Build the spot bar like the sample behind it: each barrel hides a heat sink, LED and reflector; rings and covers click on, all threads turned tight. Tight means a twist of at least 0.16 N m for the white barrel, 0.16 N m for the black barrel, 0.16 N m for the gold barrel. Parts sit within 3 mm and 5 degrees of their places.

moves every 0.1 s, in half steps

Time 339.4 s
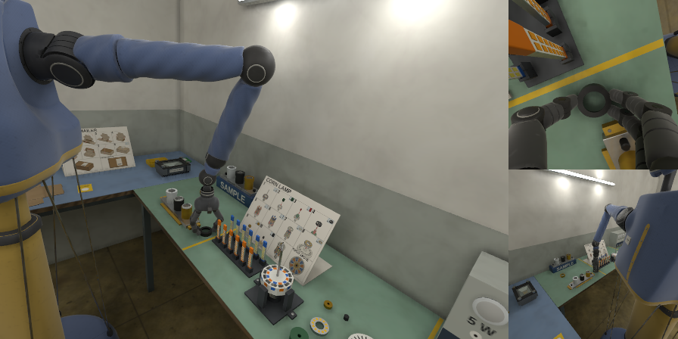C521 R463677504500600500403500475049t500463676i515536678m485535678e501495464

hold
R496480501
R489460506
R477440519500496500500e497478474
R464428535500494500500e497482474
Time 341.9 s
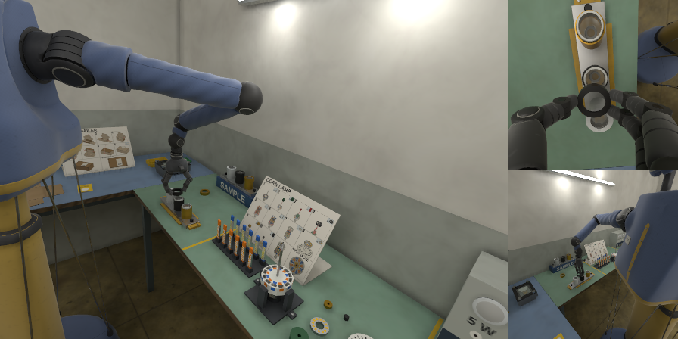C521 R416654554500600500414500450049t500463676i515535678m485535678e496523498

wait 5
R504498486
R511498476
R513498469
R515500467
R511504476
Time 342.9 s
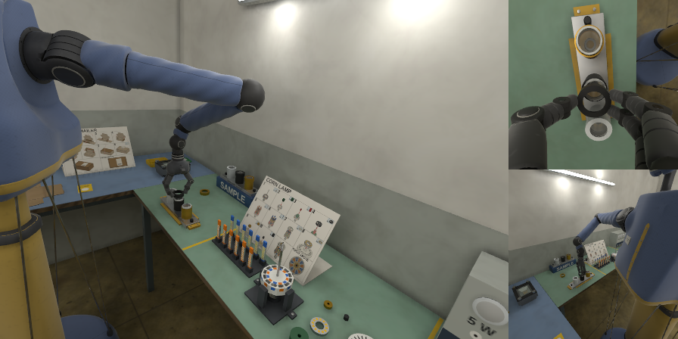C521 R419655549500600500413501450049t500463676i515535678m485535678e498519493

R505508483
R501514492
R500520497
R499518498
R499512498
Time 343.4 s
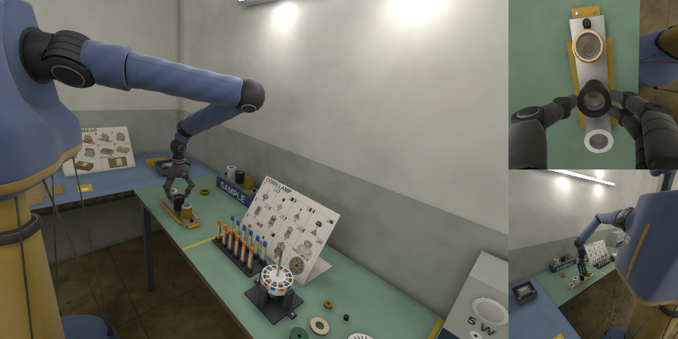C521 R420659547500600500414500450049t500463676i515535678m485535678e498520492

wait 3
Rt500515496i500489497m500488497
Rt500505499i500496499m500496499
Rt500499500i500501500m500501500
Rt500498500i500502500m500502500
Rt500498500i500502500m500502500
hold
hold
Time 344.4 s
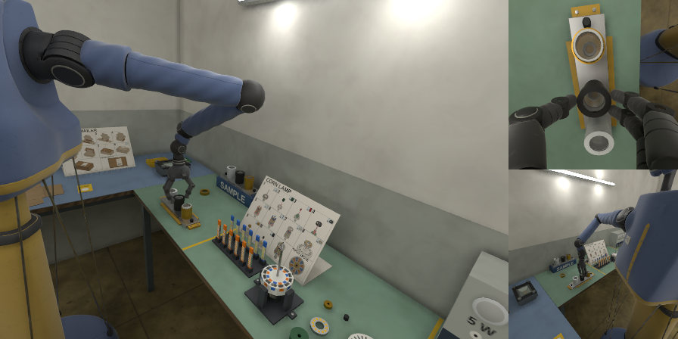C521 R420660547500600500414500450055t500460676i515538678m485538678e498520492

R497488497
R497480497
R499476498m500501500
R500478500
R503482503
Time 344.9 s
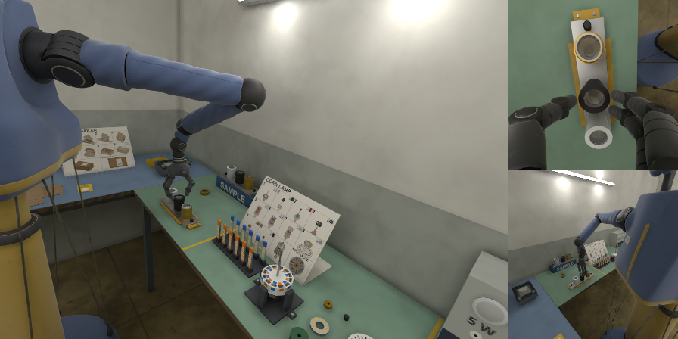C521 R420656547500600500414500450056t500460676i515538678m485538678e498519491

R504488502t500499500
hold
hold
R497498500t500504500i500497500m500496500
Rt500512500i500489500m500488500
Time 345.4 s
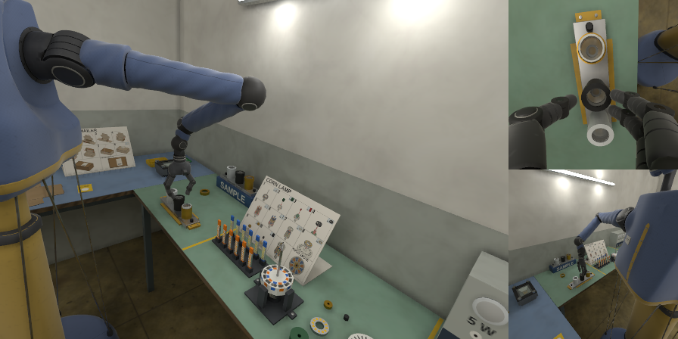C521 R421655547500600500414500450052t500462676i515537678m485537678e498518490

Rm500488500
Rt500501500i500500501m500499500
Rt500508498i500494499m500494498
Rt500503500i500497500m500497500
Ri500495500
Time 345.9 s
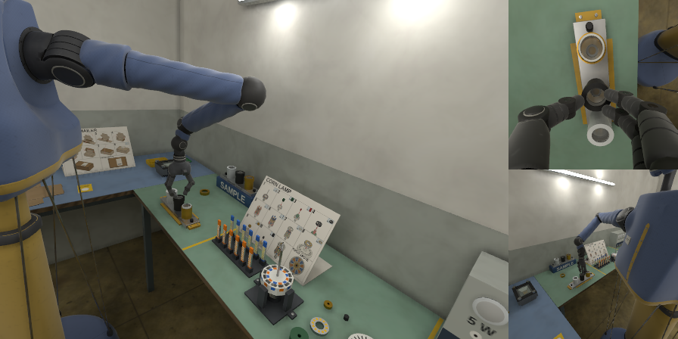C521 R421655548500600500414500450031t500473676i515527678m485526677e498518491

Rt500507498i500494499m500495499
Rt500519493i500485495m500486495
R499502498t500502500i500498500m500498500
R499506498t500492503i500505502m500505502
R497508497
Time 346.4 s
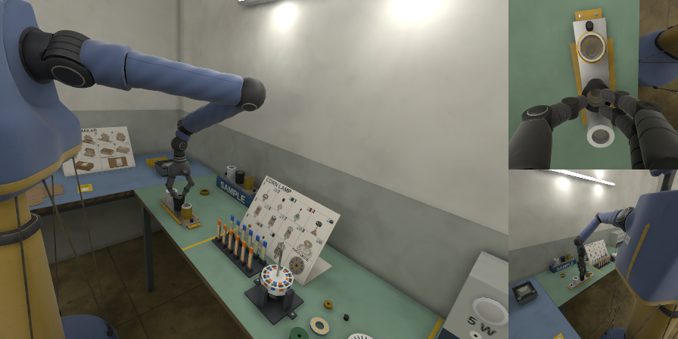C521 R421656548500600500414500450023t500476675i515522677m485522677e498518491

R497508497
R497512497
R499516498i500505502m500505502
R500518497
R500522497i500507503m500507503
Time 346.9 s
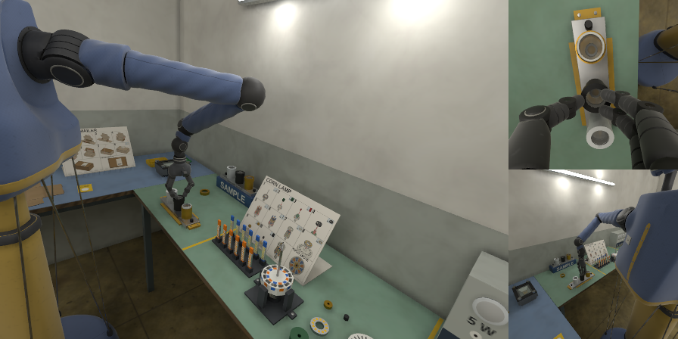C521 R421657547499600500414499450026t500473676i515521676m485521676e498519491

R500528497i500508504m500508504
R502530499i500509504m500509504
R502530499500500497500i500510505m500511505
Ri500511506m500512506
Ri500509504m500509504
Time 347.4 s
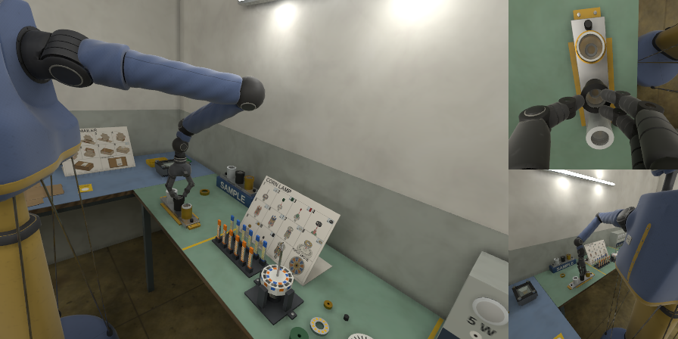C521 R421657547498600499414498450026t500473676i515522675m485521675e498519491

Rt500504499i500503502m500503502
R500528497t500505499i500502502m500502502
R499508498t500499500i500507503m500507503
R500484503502502496500t500487501i500517504m500517504
R506462521502508496500t500479501i500522503m500523503
R513448538502518496500i500518501
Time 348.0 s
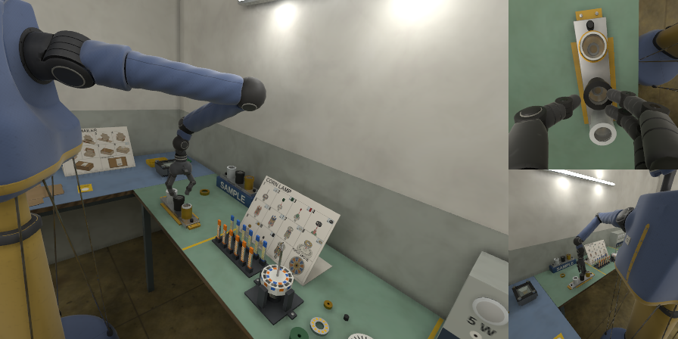C521 R422654550499600500412499452051t500463677i515536678m485536678e498518491

R521458560502526499500t500490500
R528480575500532500500
R531502583500536500500e492510535
R534518583500536497500e492518538
R536526589502538499500e485526545
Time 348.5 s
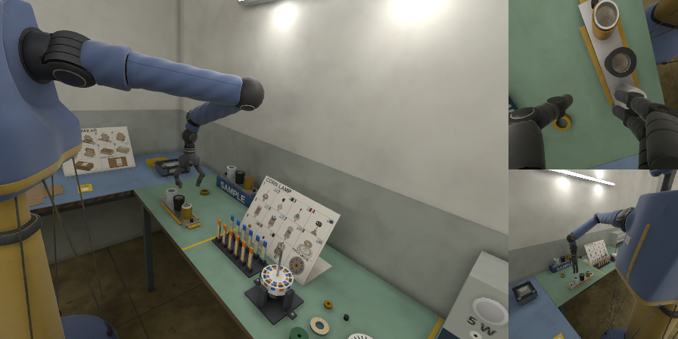C521 R429651570500600500402500479069t500453677i515545678m485545678e497520497

R535532585502536499500
R533536582502536499500
R533540579502534499500
R532540574502532499500
R528536570502530499500
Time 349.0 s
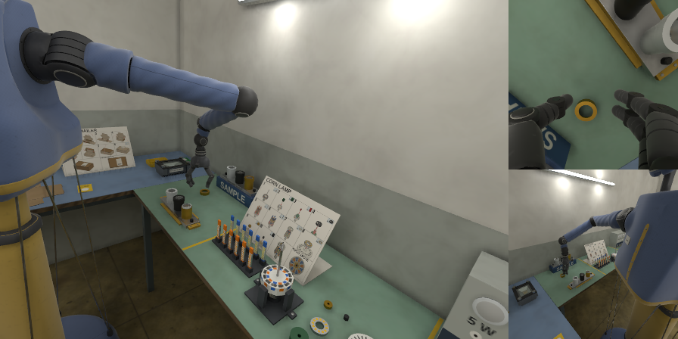C521 R439661593499600499401499512069t500453677i515545678m485545678e492529510

R524532561503526497500
R518526547503520497500
R512520531502514499500
R509518521502510499500
R505514509502506499500
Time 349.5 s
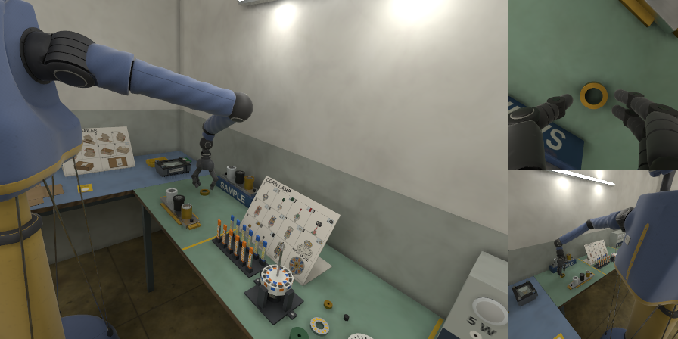C521 R444669605500600500404500529070t500453677i515545678m485545678e488535517

R498510501
R496504498
hold
hold
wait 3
R499496496
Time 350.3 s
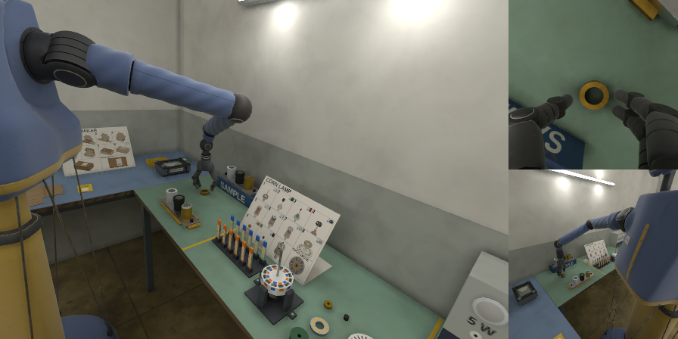C521 R444671605500600500405500530070t500453677i515545678m485545678e487536518

hold
hold
hold
R499498498
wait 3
R496506498
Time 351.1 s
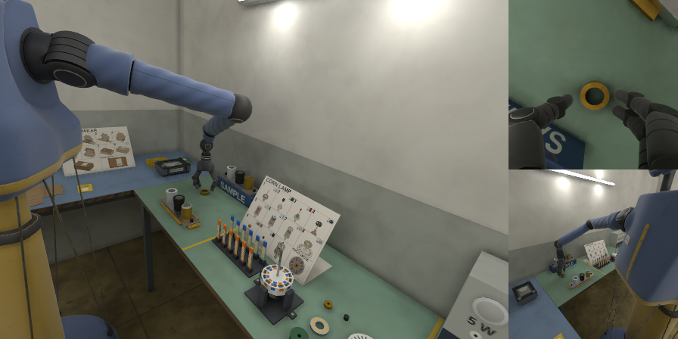C521 R444671605500600500405500530070t500453677i515545678m485545678e487536517

R496516498
R497522497
R499520498
R499514498
R499508498
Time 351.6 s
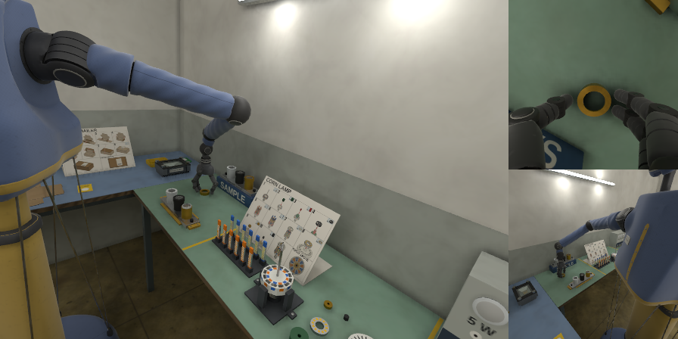C521 R443677605500600500405500530070t500453677i515545678m485545678e486538519

hold
R499498498
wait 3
Rt500505500i500495500m500495500
hold
Rt500505500i500495500m500495500
Rt500505500i500495500m500495500
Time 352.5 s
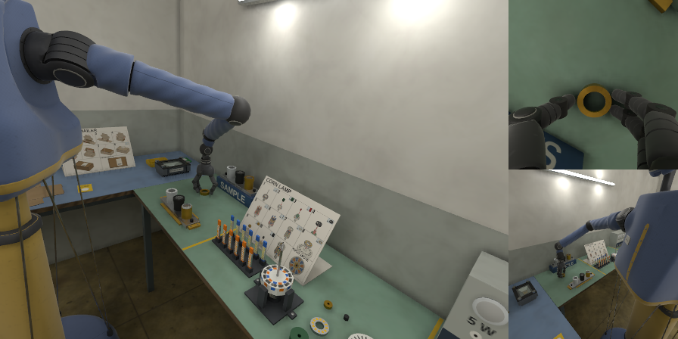C521 R444677605500600500405500530061t500458677i515541678m485541678e486539519

Rt500505500i500495500m500494500
Rt500505500i500494500m500494500
Rt500505500i500494500m500494500
Rt500504499i500497499m500497499
Rt500511497i500493498m500492498
Rt500519494i500487496m500486496
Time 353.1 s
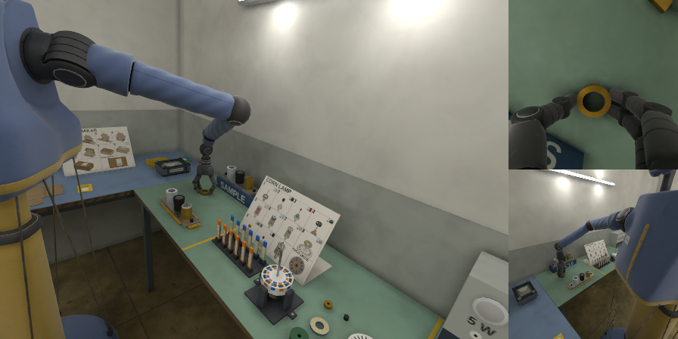C521 R444677605500600500405500530051t500462677i515536678m485536678e486539519

Rt500521494i500485496m500484496
Ri500484497m500483496
hold
hold
R497482493500498500500i500484496
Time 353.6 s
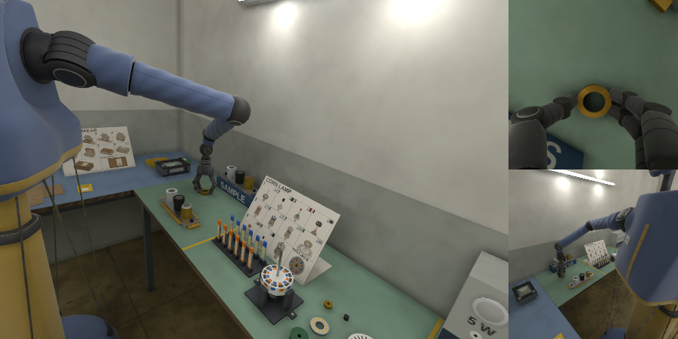C521 R444677605500600500405500530049t500464676i515535678m485535678e486539519

R496466485500496500500
R492452465500488500500
R486448442500480500500
R481442423500474500500
R478440412500470500500
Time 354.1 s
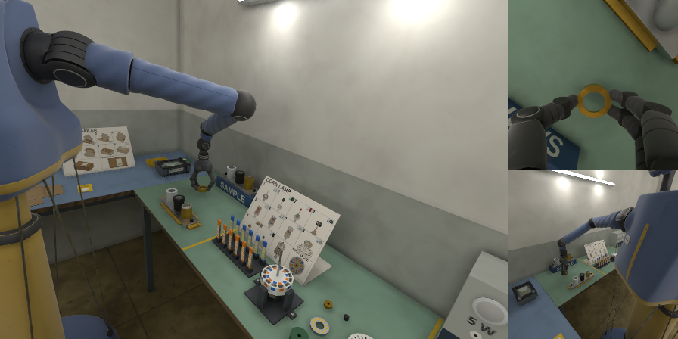C521 R441666594500600501401500517049t500463676i515535678m485535678e492530509

R478440410498468501500
R478444407498468501500
R477448405497468500500
R477450402497466500500
R476458401498464501500
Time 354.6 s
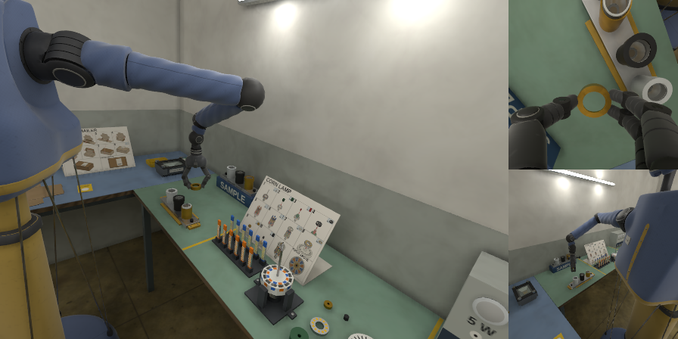C521 R436651568501600501401501486049t500463676i515535678m485535678e498517493

R476470398498464501500
R476486401498466501500
R477500408498468501500
R483510421498472501500
R485514437498478501500
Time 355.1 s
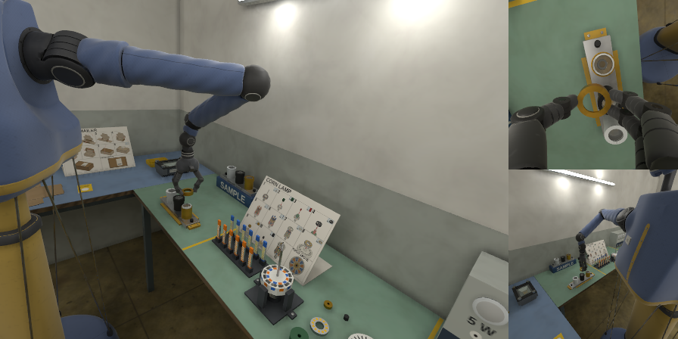C521 R431649544501600501410501457049t500463676i515535678m485535678e500508480

R488516456498486501500
R493516469500492500500
R496514483500496500500
R498510494
R499506498
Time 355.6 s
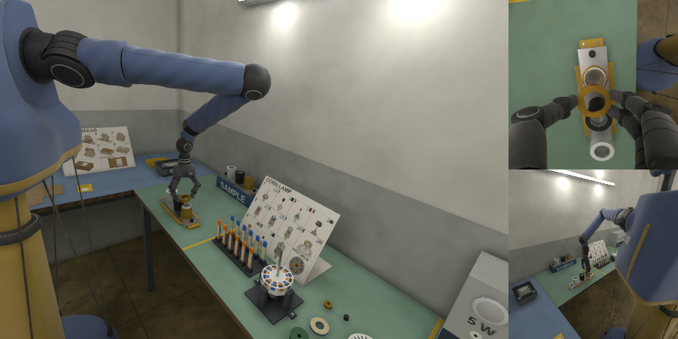C521 R430654537500600500414500450049t500463676i515535678m485535678e501507479

hold
hold
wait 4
R504496486
R511498476
R516500469
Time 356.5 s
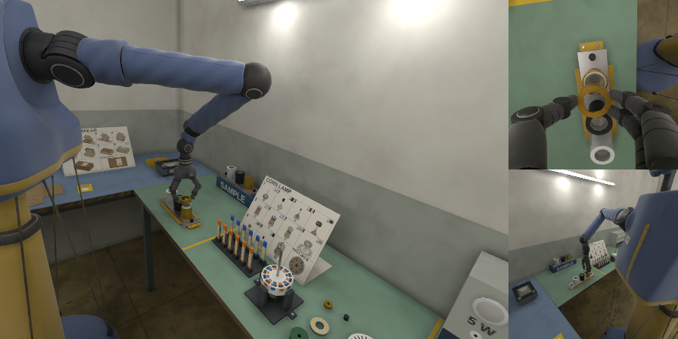C521 R431654535500600500413500450049t500463676i515535678m485535678e501505477

R513500469
R510502477e502488477
R506508485
R501516494
R499520496
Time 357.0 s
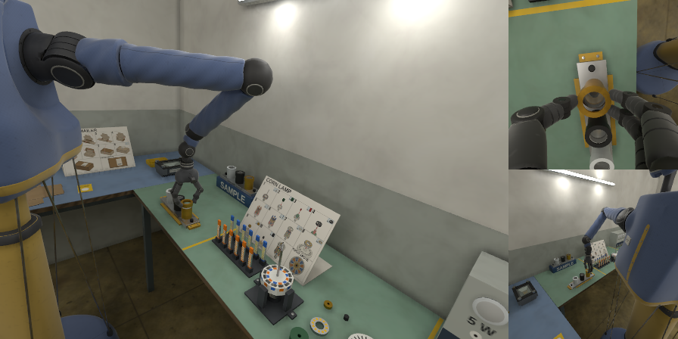C521 R434657530500600500413500450049t500463676i515535678m485535678e501503474

R497518497
R499510498
R499504498
hold
hold
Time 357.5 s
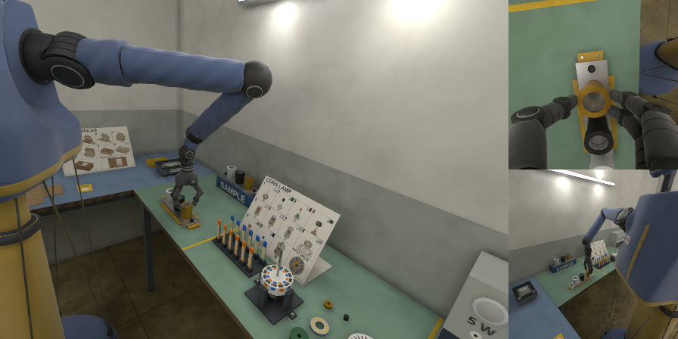C521 R434660530500600500414500450049t500463676i515535678m485535678e501505475

Rt500510498i500492498m500492498
Rt500501500i500499500m500499500
Rt500499500i500501500m500501500
Rt500498500i500503500m500503500
Rt500498500
hold
R497492497
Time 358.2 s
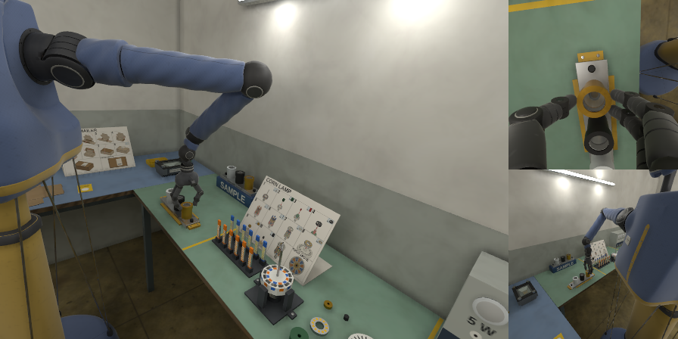C521 R434660530500600500414500450056t500460676i515539678m485538678e501505475

R497484497m500501500
R499478498
R500476500
R501480502
R503486503
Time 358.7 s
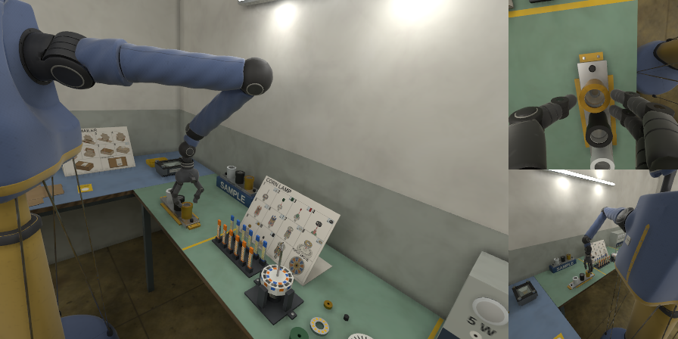C521 R435656530500600500413500450056t500460676i515539678m485539678e501502473

hold
R500496500
hold
Rt500508500i500491500m500491500
Rt500512500i500488500m500488500
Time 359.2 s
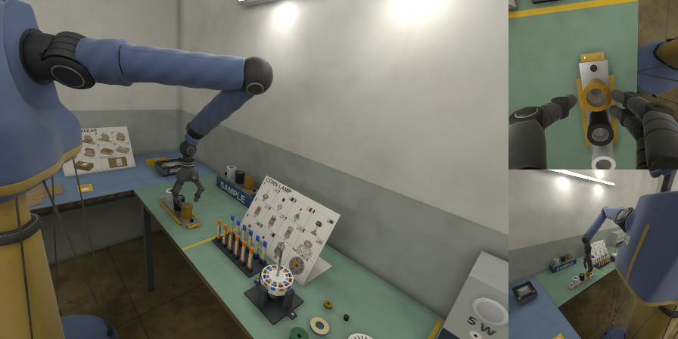C521 R435655530500600500414500450053t500462677i515537678m485537678e501502473

Rt500508500i500493500m500493500
Rt500508498i500493498m500493498
Rt500503500i500497500m500496500
Rt500509498i500493499m500493499
Rt500519494i500485496m500485496
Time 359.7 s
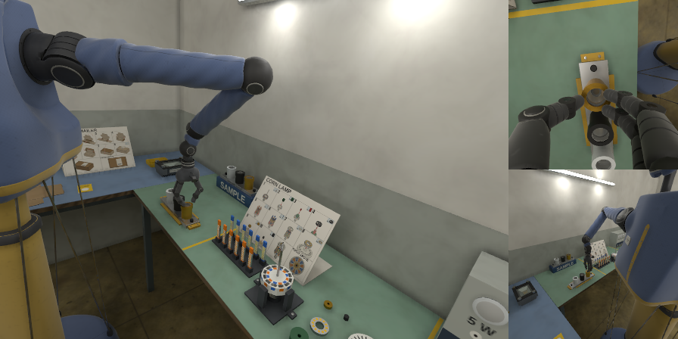C521 R435655530500600500414500450029t500474676i515526678m485525678e501502473

Rt500502500i500498500m500498500
R499500498t500492503i500505502m500505502
R499504498
R497508497i500504501m500504501
R497508497
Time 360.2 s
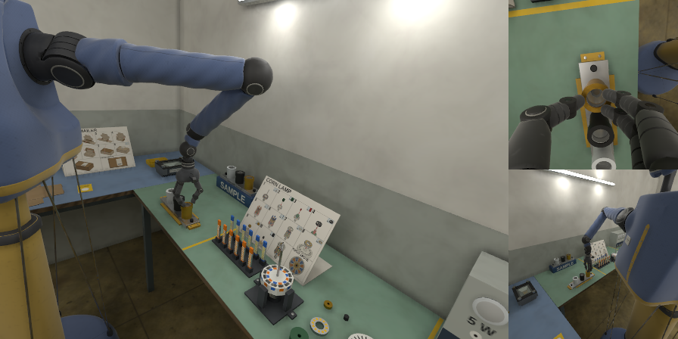C521 R435656530500600500414500450028t500474677i515524678m485524678e501503473

R499512498
R499516498i500502501m500502501
R502518499m500503501
R502522499i500503502
R502526499i500504502m500504502
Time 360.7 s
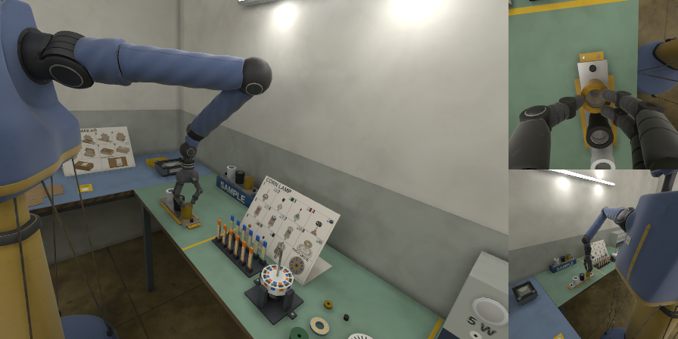C521 R435657530499600500414499450028t500473677i515524676m485523676e501503474

R500530500500500497500i500504503m500504503
R500532500t500501500i500505503m500505503
Rt500506499i500501502m500501502
Rt500511497i500497501m500497501
Rt500515495i500493500m500494500
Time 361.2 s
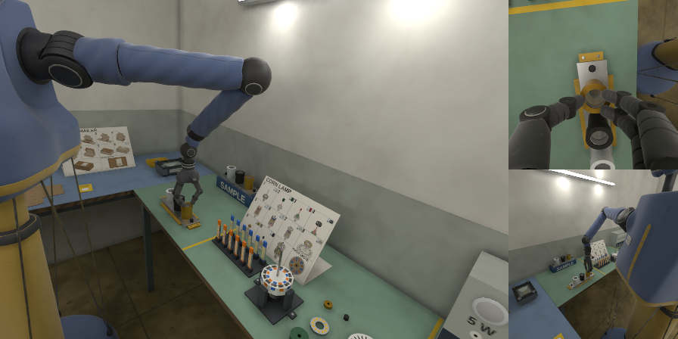C521 R435657530498600499414498450027t500474676i515523675m485523675e501503474

hold
R503522500t500507498i500498501m500498501
R503508500t500487502i500516504m500516504
R502502499t500464502i500533504m500533504
R499502498t500458502i500539503m500538503
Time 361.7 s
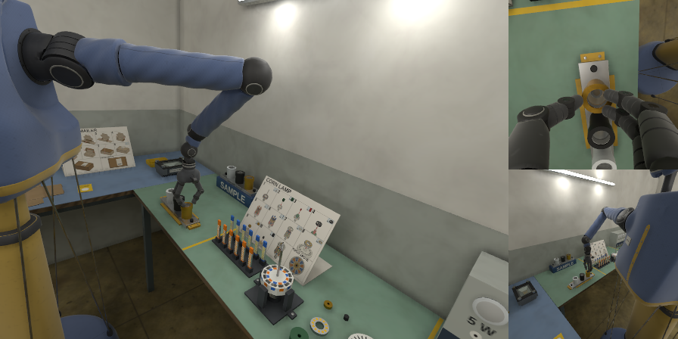C521 R436657531499600499414499450044t500463677i515529676m485529676e501503473

R491496495t500470499i500541501m500541501
R488488494i500538498m500541499
R491472495i500513498m500517498
R492462493i500499500m500500499
R491462492i500493501m500493501
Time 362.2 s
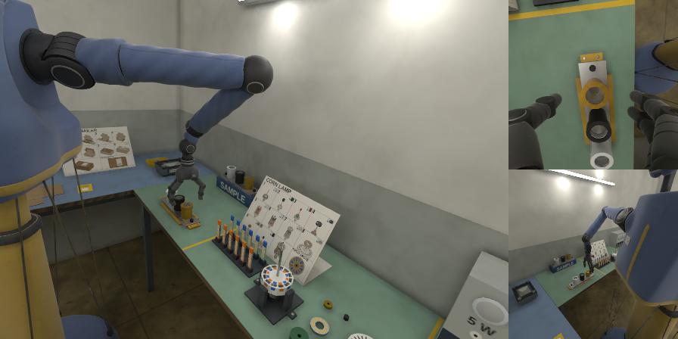C521 R435652530500600500414500450115t500434676i515571677m485572677e501501472

R491464492m500494501
R488466492e501488479
R488468492
R488468492
R487468487
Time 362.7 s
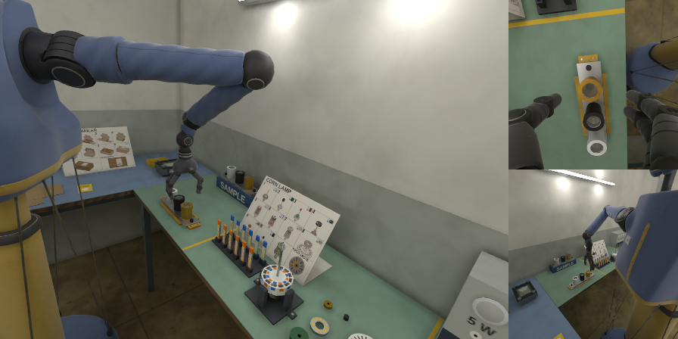C521 R432643528500600500414500450110t500433676i515566678m485566678e501497468

R486466489
R484466490
R487468490
R486468489
R486468489
